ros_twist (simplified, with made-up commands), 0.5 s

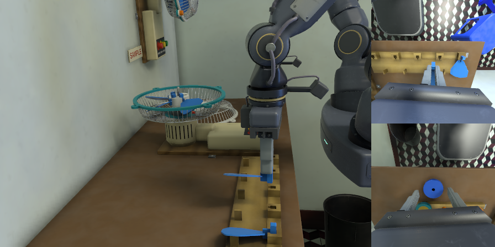R 318 -274 38, 0 0 -100, -10 99 0, 73. L 322 357 103, 1 0 -100, 8 100 0, 9. Base. Camera 311 1009 407, 23 -92 -31, -97 -21 -8

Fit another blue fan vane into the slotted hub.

right_twist: {linear: {x: 0.000, y: 0.000, z: 0.000}, angular: {x: 0.00, y: 0.00, z: 0.00}}
right_gripper: {position: 0.073}
left_twist: {linear: {x: 0.048, y: -0.199, z: 0.101}, angular: {x: 0.00, y: 0.01, z: -0.67}}
left_gripper: {position: 0.007}
cmd_vel: {linear: {x: 0.000, y: 0.000}, angular: {z: 0.000}}
